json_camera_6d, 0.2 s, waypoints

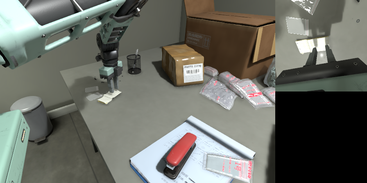R -112 -16 812, 5 85 52, 48 -48 73, 29. Camera 443, -5 -85 -52
{"arm": {"position": [-0.112, -0.016, 0.812], "rotation": [-0.875, -0.218, 0.431, 0.481, -0.479, 0.734], "gripper": 0.029}}

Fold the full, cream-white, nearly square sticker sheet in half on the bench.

{"arm": {"position": [-0.114, -0.037, 0.798], "rotation": [-0.875, -0.218, 0.433, 0.482, -0.478, 0.734], "gripper": 0.036}}
